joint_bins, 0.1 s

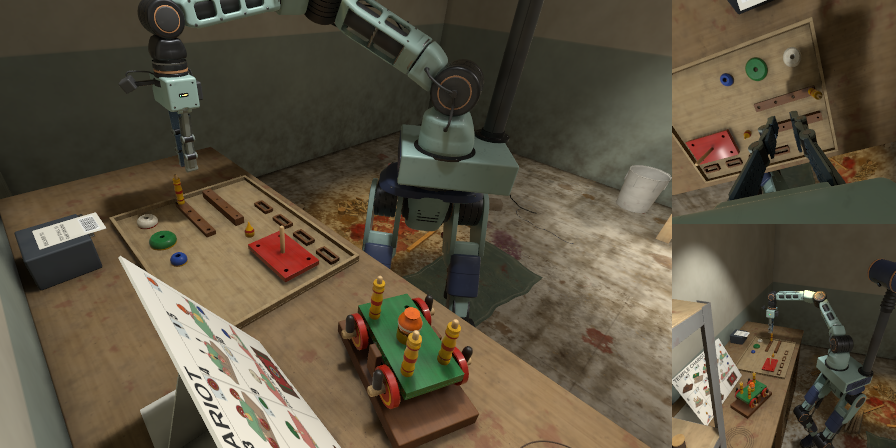R joints -75 -61 -113 70 -54 80 -2, 215 -581 166, 1 0 -100, -67 -74 -1, 24. Torso joints 348. Base. Camera 935 -157 535, -82 -9 -56, -14 99 4

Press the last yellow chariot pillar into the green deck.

125 121 126 113 125 131 116 44 128 128 128 128
